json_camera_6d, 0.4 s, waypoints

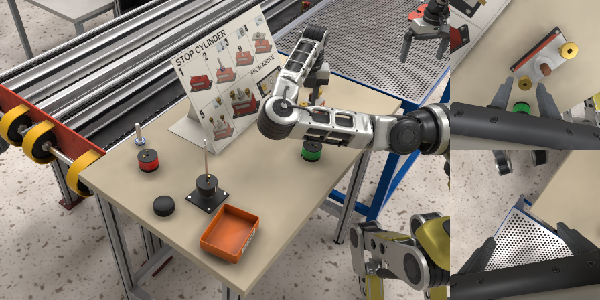R 608 -289 1379, 0 73 68, -99 11 -12, 110. L 237 -147 1328, -1 73 68, 100 4 -2, 42. Base. Camera 1699, 0 -73 -68
{"right": {"position": [0.608, -0.289, 1.379], "rotation": [0.169, 0.674, -0.719, -0.986, 0.114, -0.125], "gripper": 0.110}, "left": {"position": [0.237, -0.147, 1.328], "rotation": [0.044, -0.680, 0.731, 0.999, 0.038, -0.024], "gripper": 0.042}, "base": [0.000, 0.000, 0.000]}

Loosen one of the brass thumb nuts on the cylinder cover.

{"right": {"position": [0.608, -0.289, 1.379], "rotation": [0.169, 0.674, -0.719, -0.986, 0.114, -0.125], "gripper": 0.110}, "left": {"position": [0.237, -0.140, 1.334], "rotation": [0.041, -0.683, 0.729, 0.999, 0.036, -0.023], "gripper": 0.042}, "base": [0.000, 0.000, 0.000]}
